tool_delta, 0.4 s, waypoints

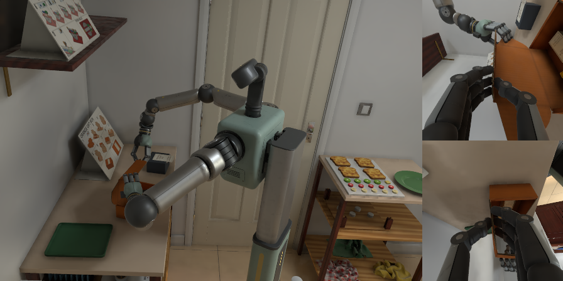R -291 959 1635, -10 86 -50, 98 0 -19, 0, tips 0 -8 145, 23 6 146, 0 7 147, -23 8 146. L -292 912 1407, -31 -2 95, 0 100 2, 0, tips 0 9 144, 23 -8 146, 0 -6 146, -23 -4 146. Base. Camera 1972, 4 44 90, 100 -8 0

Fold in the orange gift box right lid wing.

R499500499499500500501t500522487i500488494m500486494r500489495 L494526503528501553501t500482490i500517492m500511495r500506497 B500500500
